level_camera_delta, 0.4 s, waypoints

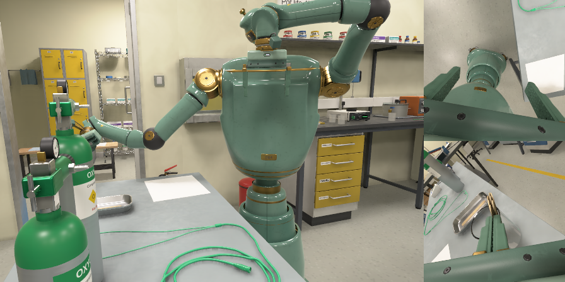R -498 235 1009, 6 43 -90, -92 38 12, 0. L 164 11 864, 0 100 0, -99 0 14, 110. Base. Camera 1159, 0 18 98, 100 2 0

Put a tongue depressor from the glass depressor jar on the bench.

R489472505500500500499 L500500500 B500500500
